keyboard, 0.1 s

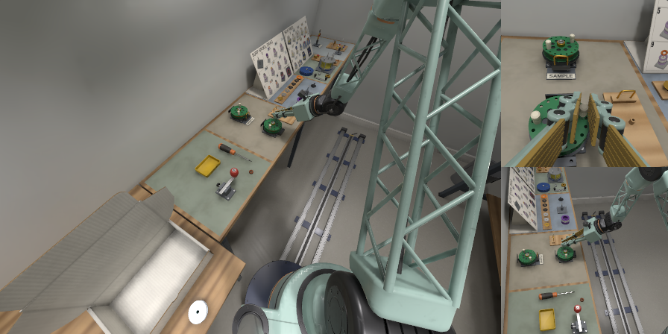R 153 628 809, -57 61 55, 69 0 72, 13. Base. Camera 725, 0 82 58, 100 0 0

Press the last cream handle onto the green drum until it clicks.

> f3 x13
